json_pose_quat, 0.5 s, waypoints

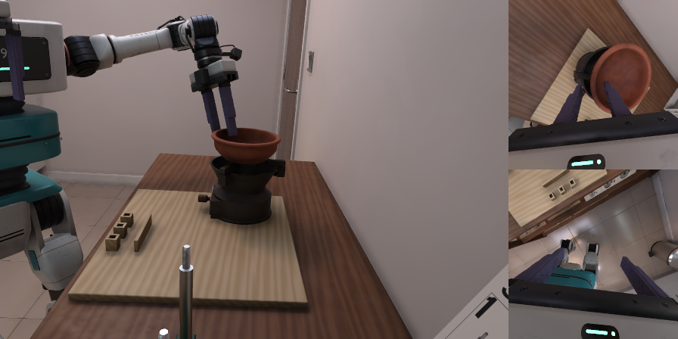R 283 -114 298, 0 0 -100, 0 -100 0, 128. L 502 329 200, 35 -5 -93, 92 -15 36, 48. Base. Camera 1084 -424 436, -51 79 -32, 83 56 7
{"right": {"position": [0.283, -0.114, 0.298], "rotation": [0.001, -1.000, 0.000, 0.000], "gripper": 0.128}, "left": {"position": [0.502, 0.329, 0.200], "rotation": [0.137, 0.750, 0.636, 0.120], "gripper": 0.048}, "base": [0.000, 0.000, 0.000]}

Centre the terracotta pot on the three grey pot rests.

{"left": {"position": [0.460, 0.323, 0.272]}}
